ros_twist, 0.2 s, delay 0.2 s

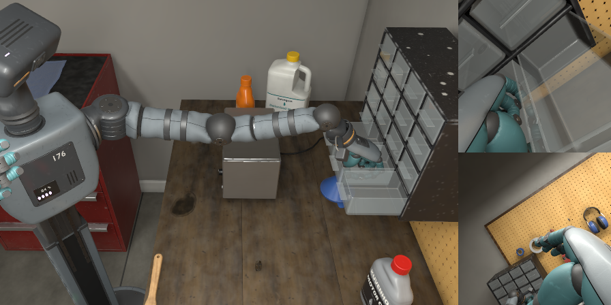R 349 -108 655, -19 98 -10, 89 21 41, 96, tips 15 -12 123, 21 106 124, 4 106 125, -13 107 122, -28 104 102. L 549 594 248, 5 5 -100, -71 -70 -7, 5, tips 18 -33 106, 19 -60 108, 6 -45 63, -10 -43 55, -22 -42 51. Camera 808 -135 968, -53 52 -67, 70 72 0

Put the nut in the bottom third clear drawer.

right_twist: {linear: {x: 0.000, y: 0.000, z: 0.000}, angular: {x: 0.00, y: 0.00, z: 0.00}}
right_gripper: {position: 0.096}
right_thumb: {thumb_x: 0.000, thumb_y: 0.000, thumb_z: 0.000}
right_index: {index_x: 0.000, index_y: 0.000, index_z: 0.000}
right_middle: {middle_x: 0.000, middle_y: 0.000, middle_z: 0.000}
right_ring: {ring_x: 0.000, ring_y: 0.000, ring_z: 0.000}
right_little: {little_x: 0.000, little_y: 0.000, little_z: 0.000}
left_twist: {linear: {x: 0.000, y: 0.000, z: 0.002}, angular: {x: 0.00, y: 0.00, z: 0.00}}
left_gripper: {position: 0.004}
left_thumb: {thumb_x: 0.000, thumb_y: 0.016, thumb_z: 0.009}
left_index: {index_x: -0.003, index_y: -0.028, index_z: 0.013}
left_middle: {middle_x: 0.000, middle_y: 0.000, middle_z: 0.000}
left_ring: {ring_x: 0.000, ring_y: 0.000, ring_z: 0.000}
left_little: {little_x: 0.000, little_y: 0.000, little_z: 0.000}
